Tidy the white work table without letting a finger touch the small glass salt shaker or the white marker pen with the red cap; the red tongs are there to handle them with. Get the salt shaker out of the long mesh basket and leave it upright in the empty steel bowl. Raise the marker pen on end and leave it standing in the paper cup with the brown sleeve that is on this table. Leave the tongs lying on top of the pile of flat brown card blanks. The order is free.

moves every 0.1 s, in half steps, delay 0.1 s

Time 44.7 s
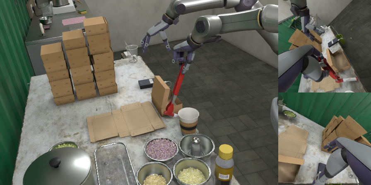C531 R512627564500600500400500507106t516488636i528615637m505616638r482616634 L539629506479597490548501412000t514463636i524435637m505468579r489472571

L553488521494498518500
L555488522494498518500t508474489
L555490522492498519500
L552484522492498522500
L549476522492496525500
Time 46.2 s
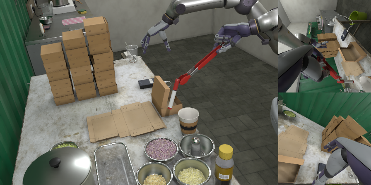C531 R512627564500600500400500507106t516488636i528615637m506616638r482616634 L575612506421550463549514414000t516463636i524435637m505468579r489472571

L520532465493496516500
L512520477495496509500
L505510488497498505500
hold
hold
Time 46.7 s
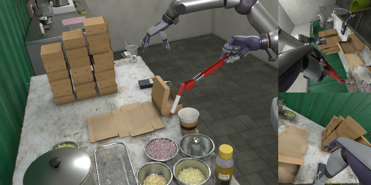C531 R512627564500600500400500508106t516488636i528615637m505616638r482616634 L579618499417538459549516414000t517463636i524435637m505468579r489472571

hold
L500494500500500497500
L500488500502500496500
L500476500505500491500
L501468502507500486500
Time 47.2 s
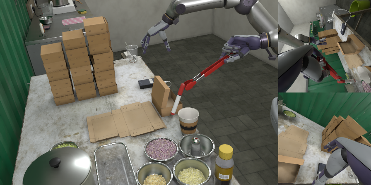C531 R512627564500600500400500508106t516488636i528615637m506616638r482616634 L579617499418540460550515415000t517463636i524435637m506468579r489472571

L501458502510500484500
L501454502512500483500
L500452500512500480500
L501452502512500480500
L501456502512500483500
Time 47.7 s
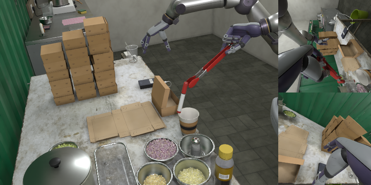C531 R512627564500600500400500508106t516488636i528615637m505616638r482616634 L579607499426557464552515416000t517463636i524435637m505468579r489472571

L501462502511500485500
L500474500507500489500
L500484500503500495500
hold
L500498500500500500500
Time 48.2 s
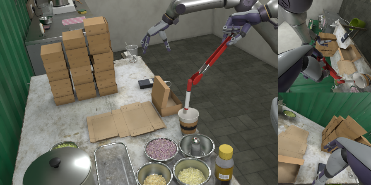C531 R512627564500600500400500508106t516488636i528615637m505616638r482616634 L580599500435569469554515417000t517463636i524435637m505468579r489472571

Lt505474490
hold
hold
hold
hold
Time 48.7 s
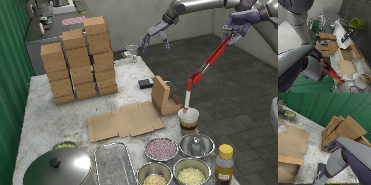C531 R512627564500600500400500508106t516488636i528615637m506616638r482616634 L580599500435569469554515417000t517463636i524435637m505468579r489472571

L497506500502500499500
L495512497502500496500
L491524495503500495500
L489538493505500493500
L489552493504500492500
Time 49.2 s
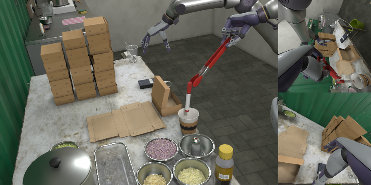C531 R512627564500600500400500508106t516488636i528615637m506616638r482616634 L579603499437572471555515418000t517463636i524435637m506468579r489472571

L493560495503500495500
L496562498
L499560498
L500554500
L500542500
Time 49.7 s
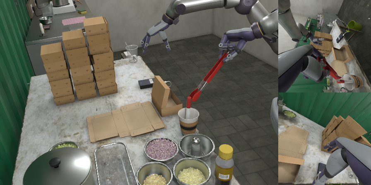C531 R512627564500600500400500508106t516488636i528615637m506616638r482616634 L577618498440575472556515418000t516463636i524435637m505468579r489472571

L500532500499500498500
L500522500
L500512500
L500506500
hold
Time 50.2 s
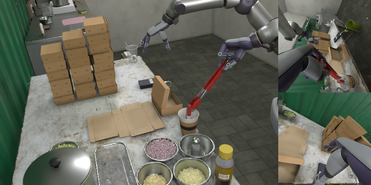C531 R512627564500600500400500508106t516488636i528615637m506616638r482616634 L577626498440575472556514418000t516463636i524435637m505468579r489472571

hold
hold
hold
Lt504479492i498521491
Lt504482494i499517493
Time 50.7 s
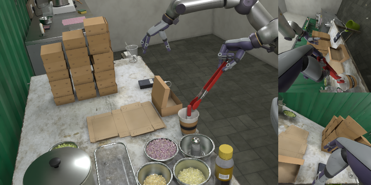C531 R512627564500600500400500508106t516488636i528615637m505616638r482616634 L577626498441575472556514418000t516463636i524435637m505468579r489472571

Lt503485495i499515494
Lt503487496i499513495
Lt502488497i499512496
Lt502489497i499511496
Lt502489497i499510497
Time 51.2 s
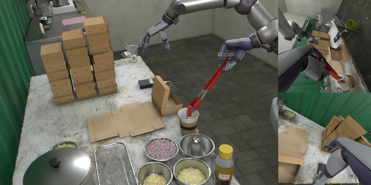C531 R512627564500600500400500508106t516488636i528615637m505616638r482616634 L577626498441575472556514418000t517464636i524435638m506468579r489472571

Lt502490497
Li499509497
Lt501491498
hold
L501496502
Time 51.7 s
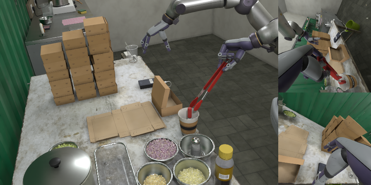C531 R512627564500600500400500508106t516488636i528615637m505616638r482616634 L577626498440575472556514418000t517465637i524434638m506468579r489472571

L504488502
L505476503
L507462505
L493460504500502500500
L470466504500504500500
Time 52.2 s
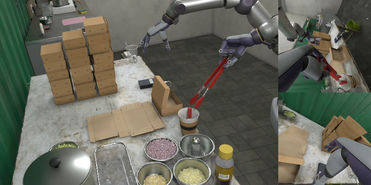C531 R512627564500600500400500508106t516488636i528615637m505616638r482616634 L578620499440575472555514418000t517466637i524434638m505468579r489472571

L442480501499508498500
L418492500500510497500
L402500498500512497500
L397502497499512498500
L397502497499512498500
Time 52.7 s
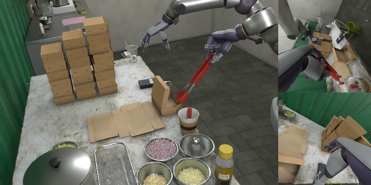C531 R512627564500600500400500508106t516488636i528615637m506616638r482616634 L558617499441577477549512414000t517466637i524433638m506468579r489472571

L395504498500512497500
L394506497500512497500
L396512500499512498500
L398520498498512501500
L401530499500510503500
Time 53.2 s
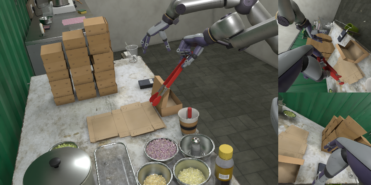C531 R512627564500600500400500508106t516488636i528615637m505616638r482616634 L529620499441579483539509409000t517466637i524433638m505468579r489472571

L405538501501510504500
L403546502499510506500
L405548501501510507500
L405548501501510507500t500489497
L420540501499508506500
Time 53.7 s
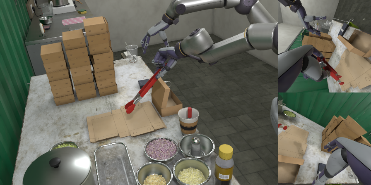C531 R512627564500600500400500508106t516488636i528615637m505616638r482616634 L503632499437577488531510405000t517466637i524433638m505468579r489472571

L443526503499506506500
L457516501501504504500
L460514502500504503500
L460514502
L459516500500502503500
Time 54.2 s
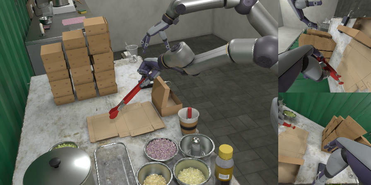C531 R512627564500600500400500508106t516488636i528615637m506616638r482616634 L490639499434575491526511404000t516465637i524433638m505468578r489472571

L459518500498504504500
L459518500497504503500
L457518501497506500500
L457520501499506498500
L458524503497508497500
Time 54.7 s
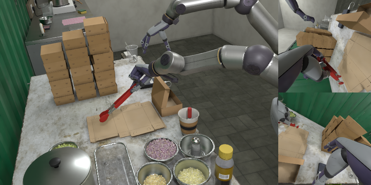C531 R512627564500600500400500508106t516488636i528615637m506616638r482616634 L478645498431572492524512404000t516465637i524433638m506468578r489472571

L463534512499512498500
L468542511
L480540498500502503500
L496548498500502500500
L512550498499504496500
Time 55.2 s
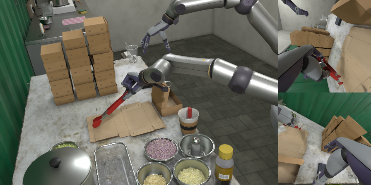C531 R512627564500600500400500508106t516488636i528615637m506616638r482616634 L471654499432573495518510402000t516465637i524433638m505468578r489472571

L525556502496506493500
L533558502495508491500
L533562502495508488500t503489497
L528564503496508485500
L523562502496508485500
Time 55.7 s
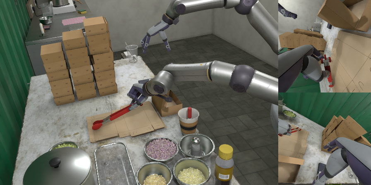C531 R512627564500600500400500508106t516488636i528615637m506616638r482616634 L478672500438578497513506401000t516465637i524434638m506468578r489472571

L514556501495508488500
L508550501495506491500
L506544501496504493500
L506536501496504493500
L503526500498504494500
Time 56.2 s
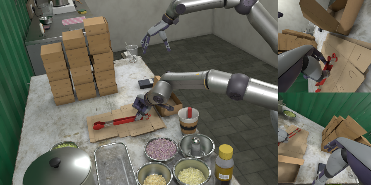C531 R512627564500600500400500508106t516488636i528615637m506616638r482616634 L482685500445583497508501400000t517465637i524434638m506468578r489472571

L500516500
L500508500
hold
hold
hold
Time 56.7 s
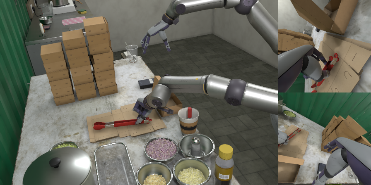C531 R512627564500600500400500508106t516488636i528615637m506616638r482616634 L482689500447585497506500400000t517465637i524434638m505468578r489472571

Lt500495499i500505499
Lt500499500i500501500
Lt500501500i500499500
Lt500500499i500500499
Lt499500499i500501499
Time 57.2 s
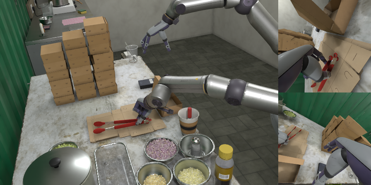C531 R512627564500600500400500508106t516488636i528615637m506616638r482616634 L482689500447585497506500400004t518469637i524429639m506468578r489472571

Lt499500499i500500499
Lt499506499i501494499m500499508r500500507
Lt499510499i501490499m500498510r500499510
Lm500498510r500499510
Lt499504500i500496500m500497510r500498510
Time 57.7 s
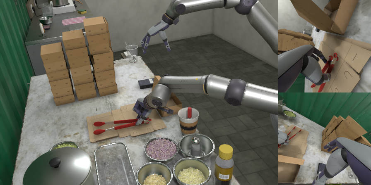C531 R512627564500600500400500508106t516488636i528615637m506616638r482616634 L482689500447585497506500400016t517476636i525422638m506467586r489472578

Lt500500501m500497509r500498508
Lm500498508
L500498500m500499505r500499503
L500492500
L500482500t500501500i500499500
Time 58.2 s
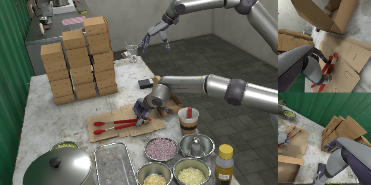C531 R512627564500600500400500508106t516488636i528615637m505616638r482616634 L482689500447585497506500400020t517478637i525420638m506464598r489469588

L502472499
L503460500t500504500i500497500
L504446502t500503500
L510436502t500505500i500495500
L513428503
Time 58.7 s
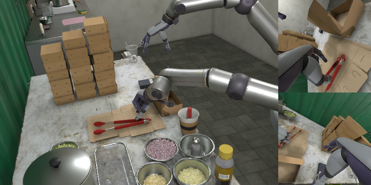C531 R512627564500600500400500508106t516488636i528615637m506616638r482616634 L483678500447585497506500400024t516481637i525417638m505464598r489469588

L515426503t500504500i500496500
L517424504t500503500i500497500
L517426504t500504500i500496500
L513438503
L510452502t500503500
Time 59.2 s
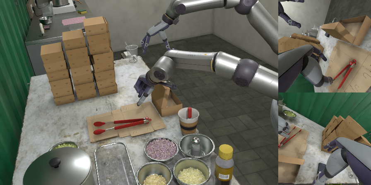C531 R512627564500600500400500508106t516488636i528615637m505616638r482616634 L487656501447585497506500400034t516487637i526411638m505464598r489469588

L507468502i500499500
L503482500
hold
hold
L500500500
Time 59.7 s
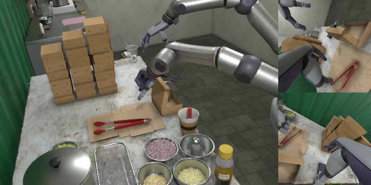C531 R512627564500600500400500508106t516488636i528615637m505616638r482616634 L488652502447585497506500400036t516489637i526410638m505464598r489469588

hold
hold
hold
hold
hold
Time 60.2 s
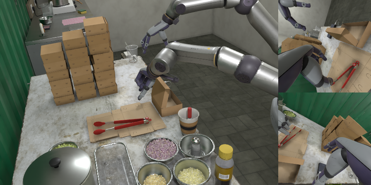C531 R512627564500600500400500508106t516488636i528615637m506616638r482616634 L488652502447585497506500400036t516489637i526410638m505464598r489469588

hold
hold
hold
hold
hold
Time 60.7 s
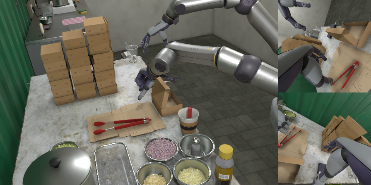C531 R512627564500600500400500508106t516488636i528615637m506616638r482616634 L488652502447585497506500400036t516489637i526410638m505464598r489469588

done
